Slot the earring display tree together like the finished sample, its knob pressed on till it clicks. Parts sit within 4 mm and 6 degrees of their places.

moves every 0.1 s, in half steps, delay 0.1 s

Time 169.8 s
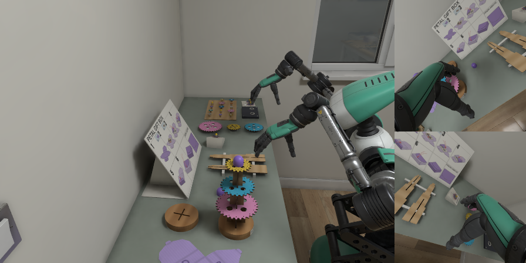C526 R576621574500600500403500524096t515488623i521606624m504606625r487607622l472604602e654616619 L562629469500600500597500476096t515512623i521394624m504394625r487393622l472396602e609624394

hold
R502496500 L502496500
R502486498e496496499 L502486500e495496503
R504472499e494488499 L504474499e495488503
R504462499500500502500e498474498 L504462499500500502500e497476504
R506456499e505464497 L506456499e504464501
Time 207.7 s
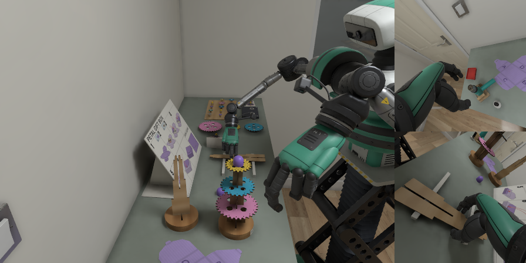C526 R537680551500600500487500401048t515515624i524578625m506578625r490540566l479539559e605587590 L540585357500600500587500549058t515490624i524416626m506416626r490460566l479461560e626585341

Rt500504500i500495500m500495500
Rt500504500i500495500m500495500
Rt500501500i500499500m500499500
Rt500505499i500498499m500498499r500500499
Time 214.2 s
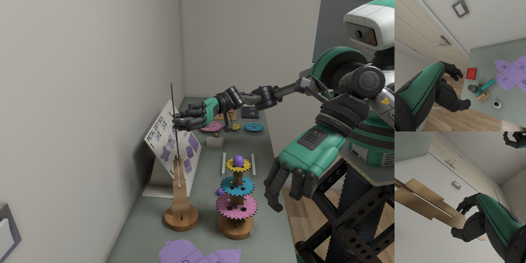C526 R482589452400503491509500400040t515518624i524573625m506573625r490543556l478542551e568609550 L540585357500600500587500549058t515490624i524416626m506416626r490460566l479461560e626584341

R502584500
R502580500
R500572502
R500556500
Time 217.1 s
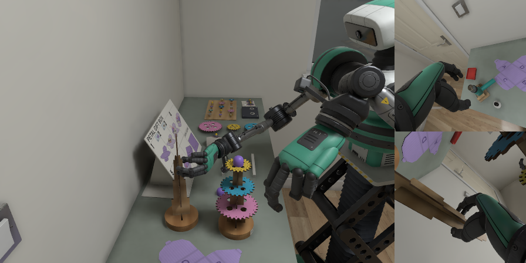C526 R481631453401499489511500401040t516518624i524573625m506573625r490543556l478542551e584630544 L540585357500600500587500549058t515490624i524416626m506416626r490460566l479461560e626584341

R500550500
R500534500
R500522500
R500516500
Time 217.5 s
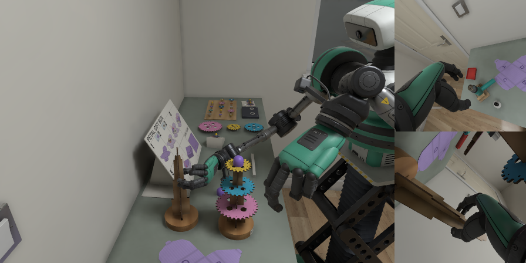C526 R481641453401499489511500401040t516518624i524573625m506573625r490543556l478542551e588635539 L540585357500600500587500549058t515490624i524416626m506416626r490460566l479461560e626584341

R500512502
hold
R500500500
hold
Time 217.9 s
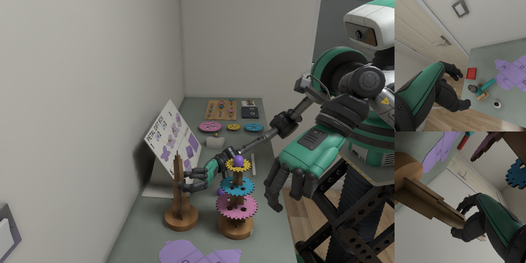C526 R481644453401499489511500401040t516518624i524573625m506573625r490543556l478542551e589635538 L540585357500600500587500549058t515490624i524416626m506416626r490460566l479461560e626584341

hold
hold
R500504498
R500510498
R502514500500498500500
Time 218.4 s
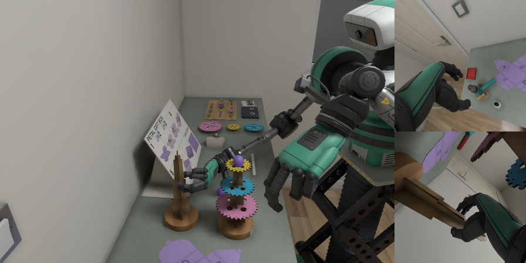C526 R481644453401499489511500401040t516518624i524573625m506573625r490543556l478542551e589636538 L540585357500600500587500549058t515490624i524416626m506416626r490460566l479461560e626584341

R502514500
R500510500
R500506500
hold
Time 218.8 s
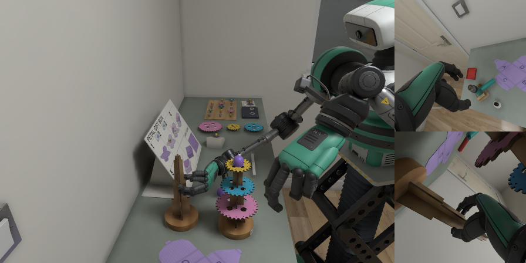C526 R481647452401499488512500401040t516518624i524573625m506573625r490543556l478542551e590636537 L540585357500600500587500549058t515490624i524416626m506416626r490460566l479461560e626584341

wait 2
R500500500t500505500i499498500m500498500
Rt499500500i500499500m500499500
Rt500499500i500501500m500501500
Rt500499500i500502500m500502500
Rt500498500i500503500m500503500
Rt500497500i500503500m500503500
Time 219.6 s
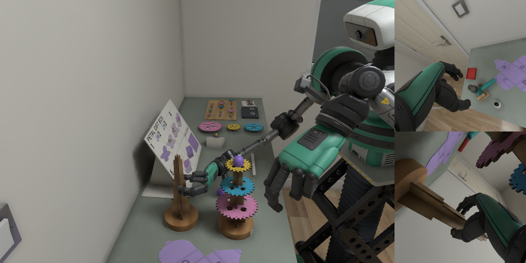C526 R481647453401499488512500401043t515516625i524575625m506574626r490543556l478542551e590636537 L540585357500600500587500549058t515490624i524416626m506416626r490460566l479461560e626584341

Rt500492500i500508500m500509500r500500503l501498502
Rt500494500i500508500r500499504l500499503
Rt500496500r500498507l501498506
hold
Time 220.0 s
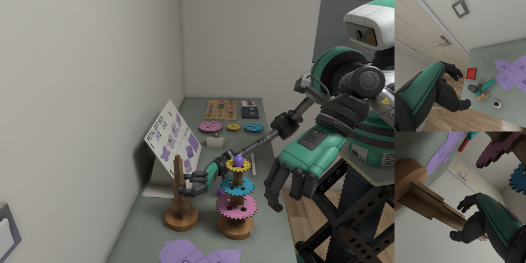C526 R481647453401499488512500401058t515510625i524582625m506583626r490542559l478540554e590636537 L540585357500600500587500549058t515490624i524416626m506416626r490460566l479461560e626584341

Rr499500504l500500503
Rr500500502l500500502
Rr500500502l500500502
hold
Rt500501500
Rr500499501
hold
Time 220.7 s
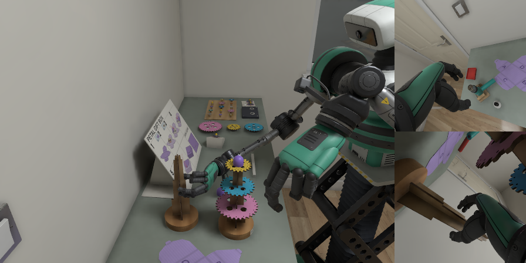C526 R481647453401499488512500401059t515510625i524584625m506584626r490540566l479539559e590636537 L540585357500600500587500549058t515490624i524416626m506416626r490460566l479461560e626584341

R502500500
R512498502
R525498507
R534496513
R534494521
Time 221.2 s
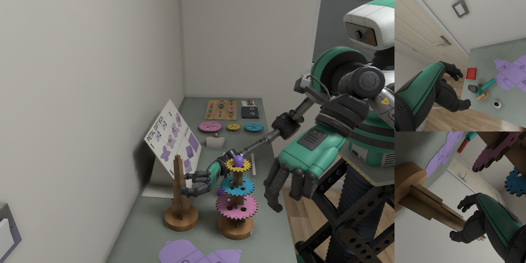C526 R484647453401499488512500401059t515510625i524584625m506584626r490540566l479540559e591637538 L540585356500600500587500549058t515490624i524416626m506416626r490460566l479461560e626584341

R532490533
R528488542
R522484555
R514482570
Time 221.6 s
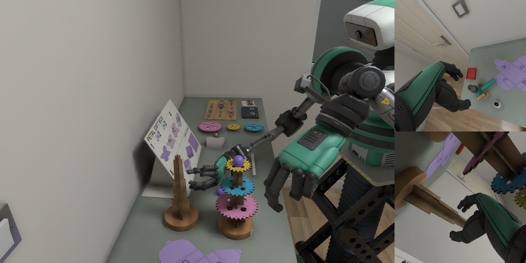C526 R491645460401499488512500401059t515510625i524584625m506584626r490540566l479540559e597637546 L540585356500600500587500549058t515490624i524416626m506416626r490460566l479461560e626584341

R513482588505500495500
R517484599508498491500t500502500i500497500m500497500
R521494606508494491500t500508500i500491500m500491500
R523504609504492493500t500511500i500488500m500488500
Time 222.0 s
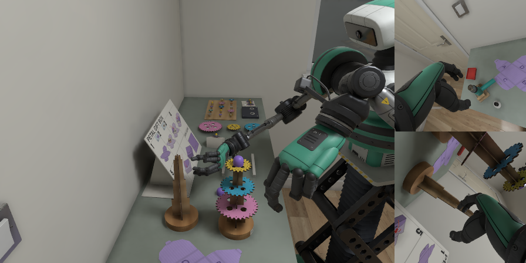C526 R494642478401503487513503401057t515511625i524582625m506582626r490540566l479540559e600629562 L540585356500600500587500549058t515490624i524416626m506416626r490460566l479461560e626584341

R523508609501492494500t500511500i500488500m500487500
R525510607501492494500t500511500i500490500m500494500
R523512609503492495500t500508500i500495500m500494500
R521510610504492493500t500504500i500496500
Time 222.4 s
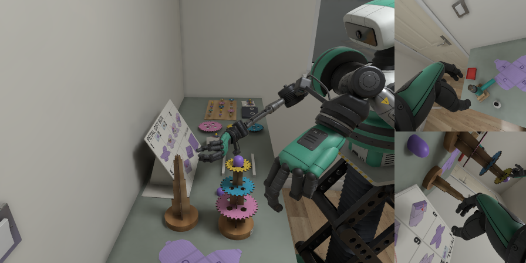C526 R499644499402508481519504402030t515524625i524568625m506569626r490540566l479540559e606616578 L540585357500600500587500549058t515490624i524416626m506416626r490460566l479461560e626584341

R519508610506494491500t500501499m500498499
R519508610509494487500t500505498i499496499m500496498r500500499l500500499
R516506611513494484500t500502500i500499500m500499500r499500500l500499500
R512504613516492481500
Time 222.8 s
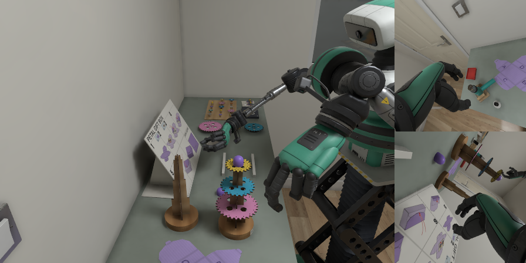C526 R503646521404516477525507403022t515528624i524565625m506565624r490540565l478539559e611601588 L540585357500600500587500549058t515490624i524416626m506416626r490460566l479461560e626584341

R510502612518494479500r500500501
R508502612521494476500i500501500
R509502610524494474500
R507500609526494473500
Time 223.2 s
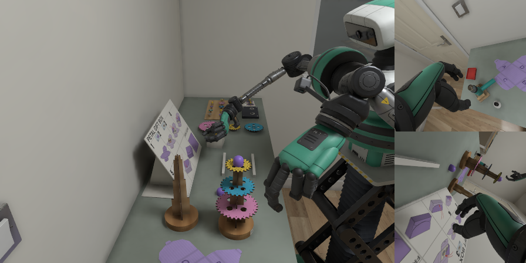C526 R505647543409534475531515406022t515528625i524565625m506566625r490540566l478539559e610583592 L540585357500600500587500549058t515490624i524416626m506416626r490460566l479461560e626584341

R509502606528494473500
R512504604530496473500
R514508603530498473500
R516510601530500473500
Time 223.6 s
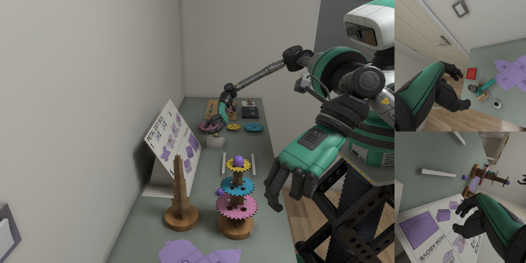C526 R508649564418554480539527412023t515528625i524566625m506566625r490540566l478539559e610577593 L540585357500600500587500549058t515490624i524416626m506416626r490460566l479461560e626584341

R519512600529500475500
R521516598531500476500
R524518595533500476500
R526520593533502478500
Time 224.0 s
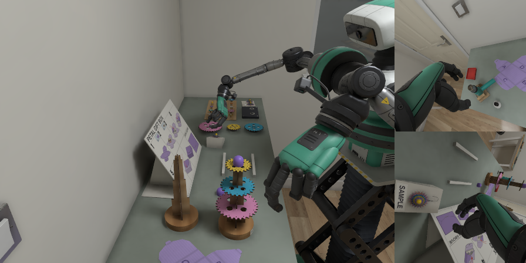C526 R512652584428569493545537419023t515528625i524566625m506566625r490540566l478539559e610578592 L540585357500600500587500549058t515490624i524416626m506416626r490460566l479461560e626584341

R529522591533502478500
R531524590533502478500
R531528588535502480500
R531530588535504480500
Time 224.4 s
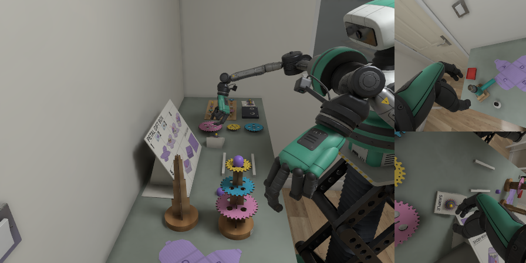C526 R518656603439579510550548428023t515528625i524566625m506566625r490540566l478539559e608582592 L540585357500600500587500549058t515490624i524416626m506416626r490460566l479461560e626584341

R530532586535502480500
R529534581533502478500
R522546566531502480500
R515558546526502481500
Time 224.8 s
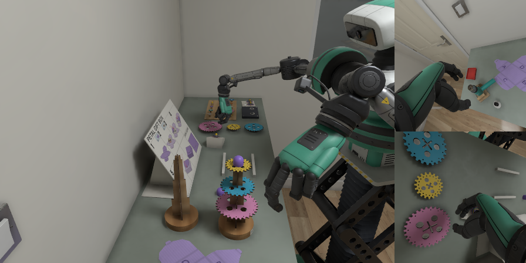C526 R524663621451582530556556439023t515528625i524566625m506566625r490540566l478539559e606587590 L540585357500600500587500549058t515490624i524416626m506416626r490460566l479461560e626584341

R507556524517500487500
R501544506
R498526498
hold
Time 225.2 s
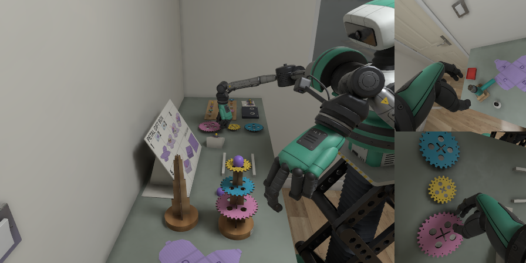C526 R526673626457582538560557444023t515528625i524566625m506566625r490540566l478539559e601595587 L539585357500600500587500549058t515490624i524416626m506416626r490460566l479461560e626584341

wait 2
R500500500
hold
R500502500
R500512502
R500522502
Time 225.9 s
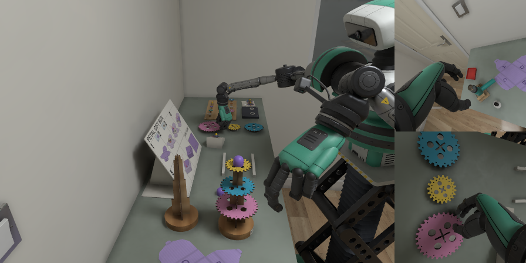C526 R526673626457582538560557444023t515528625i524566625m506566625r490540566l478539559e601596587 L540585357500600500587500549058t515490624i524416626m506416626r490460566l479461560e626584341

R498530502
R497530504
R493524507
R490514510
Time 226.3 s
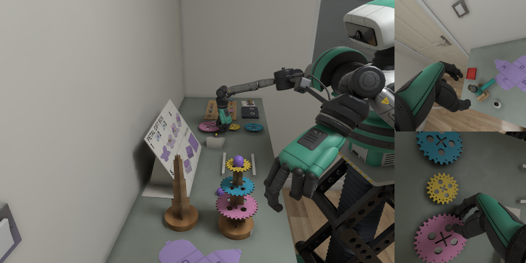C526 R525679626457582538560557444023t515528625i524566625m506566625r490540566l478539559e599599584 L540585357500600500587500549058t515490624i524416626m506416626r490460566l479461560e626584341

R488506508
R493502507
R495500505
hold
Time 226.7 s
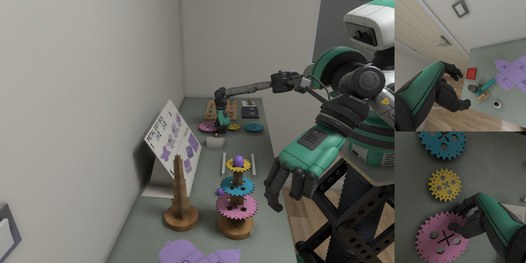C526 R523681628457582538560557444022t515528625i524566625m506565625r490540566l478539559e594601581 L540585356500600500587500549058t515490624i524416626m506416626r490460566l479461560e626584341

Rm500501500
Rt500503500i500498500m500497500
Rt500506500i500495500m500495500
hold
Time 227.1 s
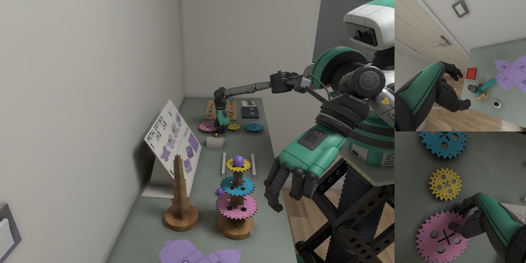C526 R523681628457582538560557444020t515529625i524565625m506564625r490540566l478539559e593601581 L540585357500600500587500549058t515490624i524416626m506416626r490460566l479461560e626584341

Rt500505500i500495500m500495500
Rt499500500i500499500m500497500
Rt500507498i499497499m500497499r500500499
Rt501514495i499494498m500495497r500500497l501501498
Rt502519493i499492497m500493496l501501497
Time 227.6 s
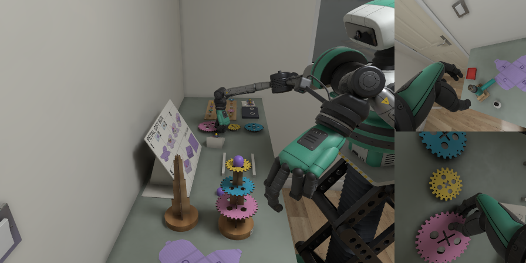C526 R523681628457582538560558444012t515533625i524561625m506560626r490540566l478539559e594601581 L540585357500600500587500549058t515490624i524416626m506416626r490460566l479461560e626584341

R502500500502500500500t502516494r500500497
R504498499509500508500i498491497m499492496r500500497l501500498
R504496499515498515500t502513496r500500497l501500498
R507494497522498523500r500500497l500500498
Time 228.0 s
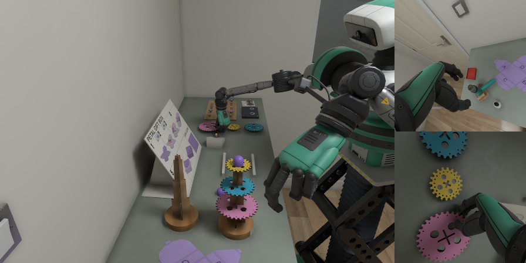C526 R523680628454578541558562447006t515538623i523560625m506559625r490540562l479539556e596601583 L539585356500600500587500549058t515490624i524416626m506416626r490460566l479461560e626584341

R505494497525500527500i499493498m500493497r500500497l500500498
R505494495525500529500
R503494495525500529500r500501497l500501498
R503492495525500529500
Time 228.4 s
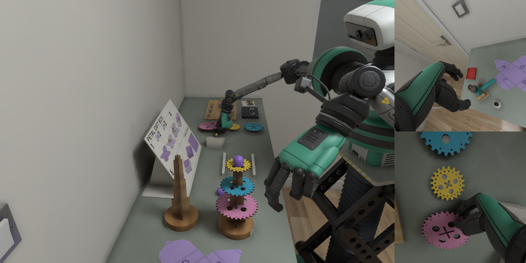C526 R524678628441560554544580459002t516540623i523557624m506556624r490540559l479540554e608591590 L540585357500600500587500549058t515490624i524416626m506416626r490460566l479461560e626584341

R503488495525500529500
R503482496523500527500t501511496i499495498m500495498r499501499l500501499
R503480496520498522500l500501499
R500486498511500515500t500510496r500501499
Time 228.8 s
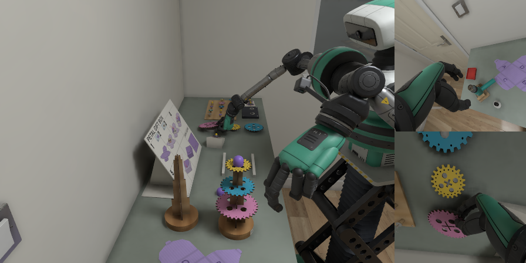C526 R524675628431538562527593474000t516541623i523556624m506555623r490541557l478541552e611581592 L540585357500600500587500549058t515490624i524416626m506416626r490460566l479461560e626584341

Rr500501499l500501499
R500496502r500502499
Rt500511496i500495499
R500498500
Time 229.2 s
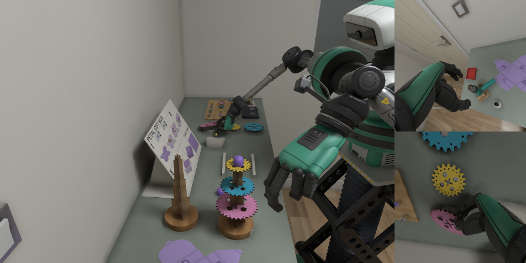C526 R524673628430533563523595477000t516541623i522556624m506555623r490543556l478542551e611578593 L540585357500600500587500549058t515490624i524416626m506416626r490460566l479461560e626584341

R500488498500498500500
R500466500502496500500
R499446485505492497500
R495436456509488494500
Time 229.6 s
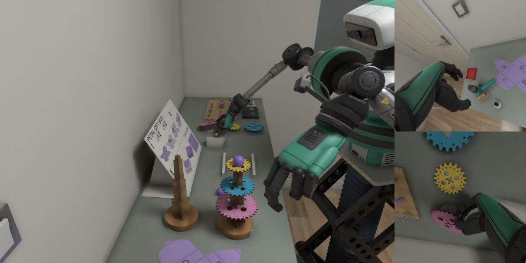C526 R524669628428532562524595478000t516540623i523555624m506555623r490543556l478542551e611575593 L540585357500600500587500549058t515490624i524416626m506416626r490460566l479461560e626585341

R490436427514486491500
R486442409518488491500
R485450403520488492500
R484454399520490492500
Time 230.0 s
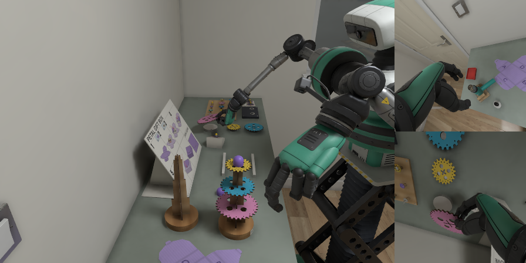C526 R522657613425530559531595490000t516540623i523555624m506555623r490543556l478542551e610565592 L540585356500600500587500549058t515490624i524416626m506416626r490460566l479461560e626584341

R484456399518490489500
R484456399518490491500
R484456399518488491500
R484456399516486493500
